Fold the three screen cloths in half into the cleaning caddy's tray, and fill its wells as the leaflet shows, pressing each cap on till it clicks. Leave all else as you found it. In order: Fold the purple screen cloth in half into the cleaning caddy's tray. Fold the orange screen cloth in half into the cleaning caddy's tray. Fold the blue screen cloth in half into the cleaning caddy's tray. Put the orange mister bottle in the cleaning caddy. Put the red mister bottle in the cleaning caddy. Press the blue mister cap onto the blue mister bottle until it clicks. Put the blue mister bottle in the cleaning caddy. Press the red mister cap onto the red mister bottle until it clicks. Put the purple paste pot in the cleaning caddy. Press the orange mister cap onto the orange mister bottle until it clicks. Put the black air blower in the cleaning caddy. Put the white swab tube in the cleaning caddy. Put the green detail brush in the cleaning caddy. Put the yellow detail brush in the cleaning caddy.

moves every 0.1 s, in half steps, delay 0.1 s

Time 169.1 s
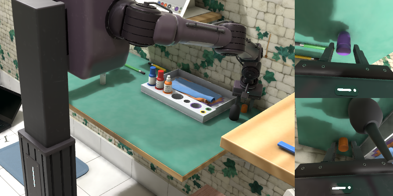C529 R611712621508596528404500526038e568610546 L466705715524591534419500558050e391645641

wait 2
R498498498
hold
R498498498500500500462 L498498498500500500460
L498498498500500500460
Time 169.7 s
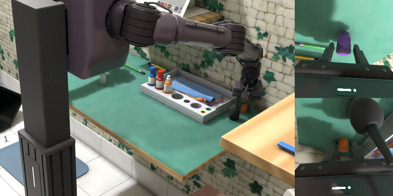C529 R611712621508596528404500526038e568610546 L466705715524591534419500558050e391645641

L500498498500500500460
L500498498500500500460
L499498496500500500464
hold
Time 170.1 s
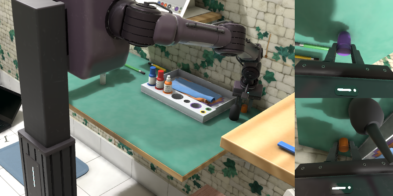C529 R611712621508596528404500526025e567610546 L467705715524591534419500558035e391645641

hold
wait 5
R499498494
hold
hold
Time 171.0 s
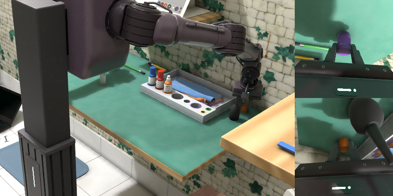C529 R611712621508596528404500526024e568610546 L467705715524591534419500558035e391645641

hold
R498482498 L499494496
R497464497 L499490494
R497444495 L499482494
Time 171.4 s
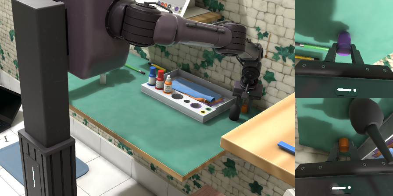C529 R611711621508596528404501526024e568609545 L466705715524591534419500558035e391646641

R493430496e513456488 L501474488
R474428498 L505468477500504500500
R452436504 L510468465500506500500
R435448506 L513470458500510500500
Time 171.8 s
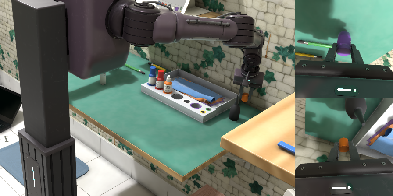C529 R608697621509595528404501526024e572600539 L467701712525591534419500559035e390645641

R425458508 L516474452500512500500
R419468505 L519480449500514500500
R418472503 L522484447500516500500
R417480496 L524488446500518500500e495494505
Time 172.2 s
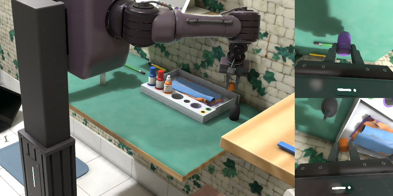C529 R593688623509596528404501527024e573595534 L471695702528591532425500566035e389645640

R413484493e500492500 L524490448500518500500e491484512
R413486493e499492504 L516492463500512500500e496490509
R413488493e498498508 L512496474500510500500e501496506
R413492495e497502516 L518496465500514500500e497486514
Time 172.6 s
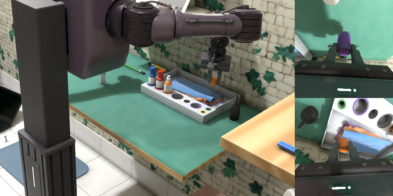C529 R574684623509595528404501527024e574594533 L475693692531591529433499574035e387643641

R414492502e494502525 L525492452500518498500e497486514
R417494513e490502539 L528494447498520500500e504496509
R419494523e485504552 L528494449498518500500e508494512
R424498537e478506565 L523494458500516500500e504488517
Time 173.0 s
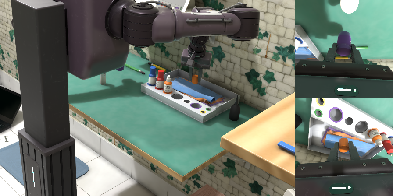C529 R555682624508596528404501527024e572594538 L480693683535591524443500582035e386641643

R428500548e471508569 L518498465500514500500e507494514
R434500549e469508567 L523496462500514500500
R441502546e468508561 L525496458500514500500
R455502535e471506549 L520496463500512500500
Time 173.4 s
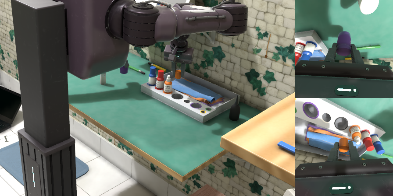C529 R539682635508596528404501526024e567595552 L485692675537591520453500588035e387640645

R471502522 L512496474500508498500e507498508
R486498509 L505496485e502492509
L501498494
L501498496500500500500
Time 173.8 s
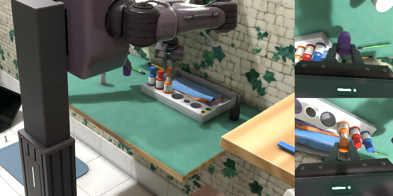C529 R532683641508596528404501527024e562596560 L488692670539591517458500591035e389640646

hold
hold
hold
hold
R498506498 L498498498
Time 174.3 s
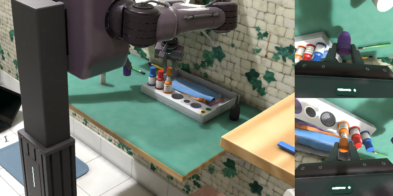C529 R532683641508596528404500526024e562596560 L489692669539591517458500591035e389640646

R498512498
R500514498
R500512498
R501512496
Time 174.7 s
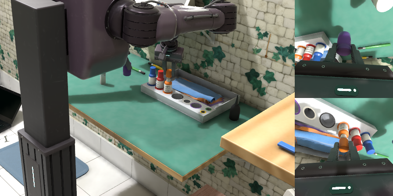C529 R532685641508596528404501526024e562597560 L488692669539591517458500591035e389640646

R501514496
R501514496
R498512498
R498506498
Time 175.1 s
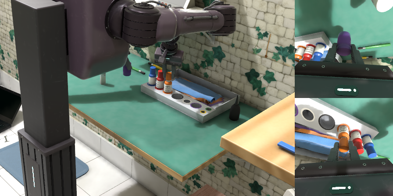C529 R532689641508596528404501526024e562599560 L488692669539591517458500591035e389640646

hold
hold
R501502496
R501506496
R500508498
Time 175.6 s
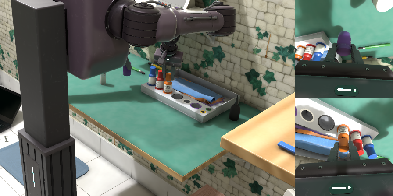C529 R532690641508596528404501526024e562600560 L488692669539591517458500591035e389640646

R498508498
R499512496
R501516496
R501518496
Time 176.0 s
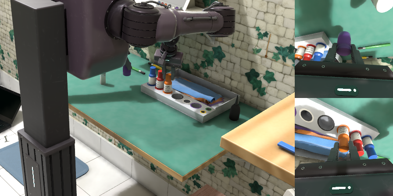C529 R532690641508595529404501526024e561600560 L488692669539591517458500591035e389640646

R501522496
hold
hold
R501516496
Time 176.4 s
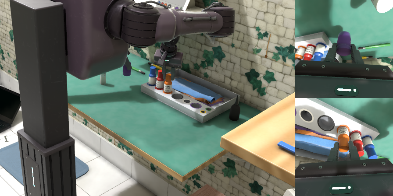C529 R532690641508595529404501526024e561601560 L488692669539591517458500591035e389640646

R501510496
R501504496
R501498496
R501492496
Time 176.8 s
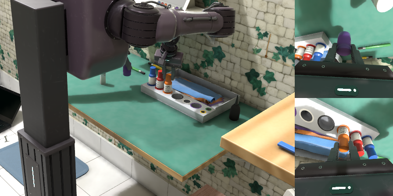C529 R532690641508596528404500526024e561601560 L488692669539591517458500591035e389640646

R498488498
hold
R499494496
hold
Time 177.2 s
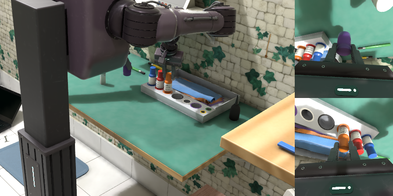C529 R532689641508596528404500526024e562600560 L488692669539591517458500591035e389640646

hold
hold
hold
R498502498
R499506496
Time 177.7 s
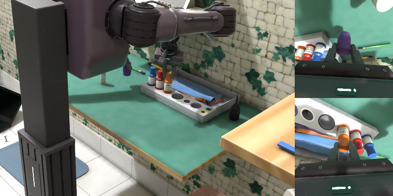C529 R532689641508596528404500526024e562600560 L488692669539591517458500591035e389640646

R501508496e497500503
R500506498500500500510e497496505
R498500498500500500509
R499500496
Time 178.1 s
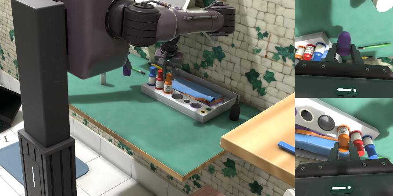C529 R532690641508596528404501527024e561600561 L488692669539591517458500591035e389640646

hold
hold
hold
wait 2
R501484496 L501498494
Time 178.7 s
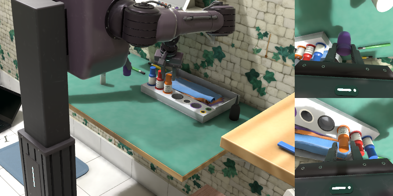C529 R532691641508596528404501526033e561600561 L488692669539591517458500591035e389640646

R501468494 L502498490
R511456486502502500500 L506498481
R526454473502502500504 L510498472500502500500
R546472457502502500500 L516498463e515502507
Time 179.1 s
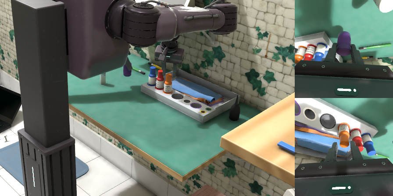C529 R533685640508596528404500527033e563597559 L489692668539591517458500591035e389641645

R561492446504502499507 L521498458502504500500e517496514
R568502441 L522498454e521504507
R568502441502502498504 L523498452500504500500e526514502
R566502441504502499500 L526500446498506500500e531508509
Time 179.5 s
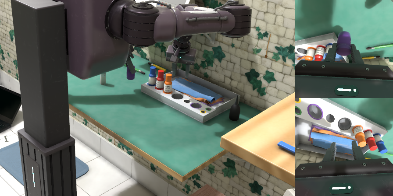C529 R545681629509595530404500528040e570595544 L493692659539591517461500592035e392641647

R568504443504502499503 L531500443500506500500e538506512
R571506448504504499500 L536498440500506500500e546506514
R574508451504506499503 L540500439500506500500e553502520
R577510455504506499500 L545500442500506500500e562498524
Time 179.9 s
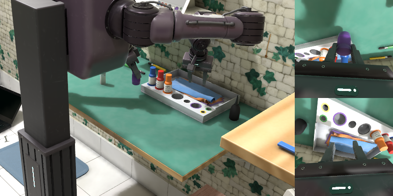C529 R561682617511594533405500530046e575594527 L500692647540591515465500594035e400643649

R578510460505506497503 L549500443500506500500e569498521
R577510464507508497500 L552500442500508500500e574496516
R577512466507508497500 L552500442498508500500e578498509
R570514468505508497500 L556500441498506500500e583498506
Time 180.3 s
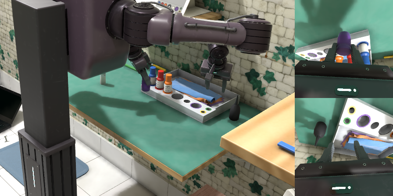C529 R578685608514592536406500535052e575595513 L511693634540591513469500595035e415642653

R559512474504506499500 L560500439500506500500e585502494
R545514483504504499500 L563500444500506500500e584508479
R533520491502504498503 L567502447500504500500
R521524498500506498500 L572500452
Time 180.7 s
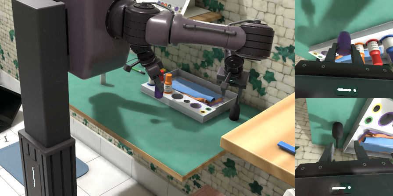C529 R592688602516591539408500539052e574596506 L525693621540591511474500597035e433643651

R513526507 L575498457
R508528508500502500500 L575500465
R507532508500502500500 L577502474
R505536505 L577500492
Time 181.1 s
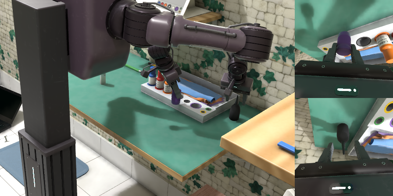C529 R596695603518591538409500542055e574599509 L542694611540591511475500597035e451644643

R501542506500502500500 L572500507
R499538506 L554500514
R499528504e500510520 L534498514
R498514502 L515498507
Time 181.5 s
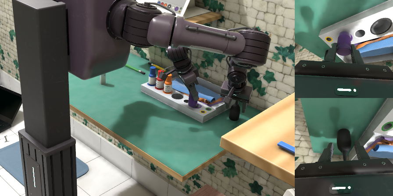C529 R597704604518591538410500543055e574603513 L558695611540591511475500597034e462640639

hold
hold
hold
hold
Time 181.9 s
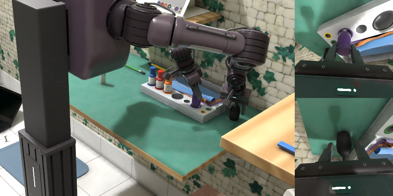C529 R598706605518591538410500543055e574604514 L560695612541591511475500597035e463639638

hold
L495498503
R495498503
L496498501
hold
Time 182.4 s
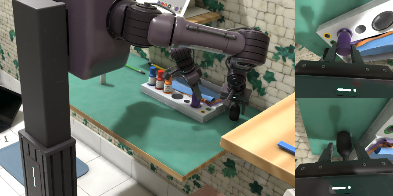C529 R597706605518591538410500543055e574604514 L560695613540591511475500597035e463639639

hold
R500498498500500498492 L498502502
R500498500500500498490 L498504502
R498500500500500500500 L498506502
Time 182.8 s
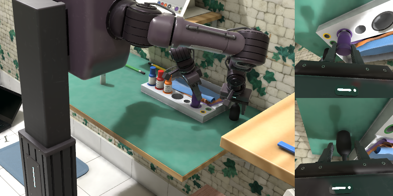C529 R598706605519591538410500543055e574604514 L560696613540591511475500597035e463639639

L498506500
L498506500
L496504499
L496502499
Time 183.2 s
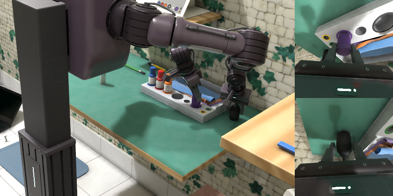C529 R598706605518591538410500543045e574604515 L560698613540591511475500597035e462639639

hold
hold
R498496500500500500497
hold
hold
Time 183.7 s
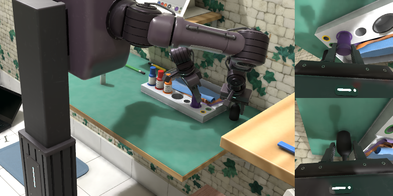C529 R598706605518591538410500543045e574604515 L560698613540591511475500597035e462639639

hold
L496496499
hold
hold
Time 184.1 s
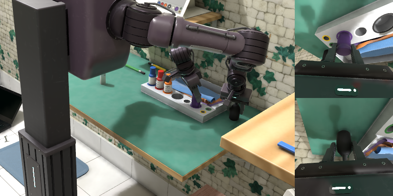C529 R598706605518591538410500543042e574604515 L560698613541591511475500597035e462639639

hold
R496498501500500500488 L498504500
R496498501500500500475 L498510500
L496514499
R498498500500500500466 L496514499
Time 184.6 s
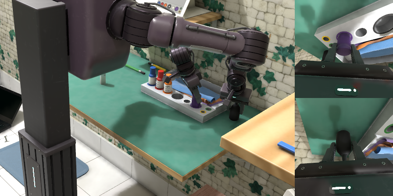C529 R598706605518591538410500543042e574604515 L560699613540591511475500597034e462640639

L496512499
R498498500500500498490 L496510501e501494504
R498498500500500498490 L496508501
R496498499500500500490 L498504500
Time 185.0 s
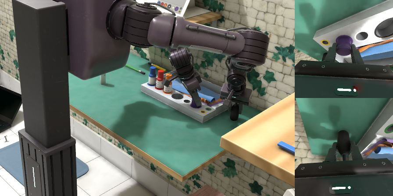C529 R598706605518591538410500543032e574604515 L560702613541591511475500597034e462640639

R496498499500500500490 L498502500
hold
hold
hold
hold
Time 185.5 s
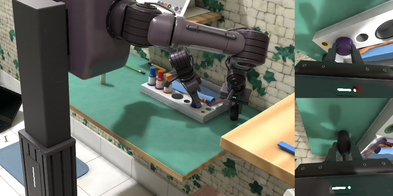C529 R598706605518590538410500543032e574604515 L560703613540591511475500597034e462639639

hold
R498498500500500500510 L496498499500500500512
R498498500500500500504
R498498500
hold
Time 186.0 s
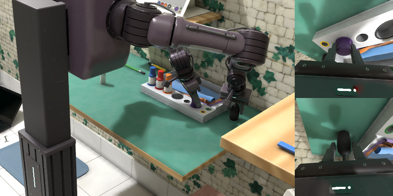C529 R598706605518590538410500543042e574604515 L560703613540591511475500597041e462639639

hold
R498498500500500500497
hold
R498498500500500500496
R496498499500500500490
